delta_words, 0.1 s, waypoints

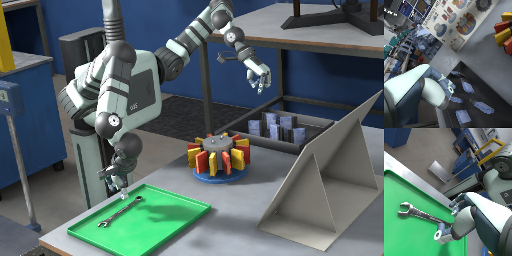R -273 726 1370, 1 100 -1, -54 1 84, 29, tips 13 11 91, 13 68 91, 5 36 62, -8 34 55. L 170 605 1797, 1 100 1, -77 0 64, 0, tips 18 -37 68, 15 -40 104, 5 -37 63, -8 -33 56. Base. Camera 784, -3 37 93, 100 9 0

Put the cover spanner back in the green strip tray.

R left 2 up 69 near 1 tipaway 1 cw 45 tipright 1 close 1t499500500i500500501m500500499r500500499 L left 2 up 1 near 1 tipaway 0t500500500i500500501m500501501r500500500
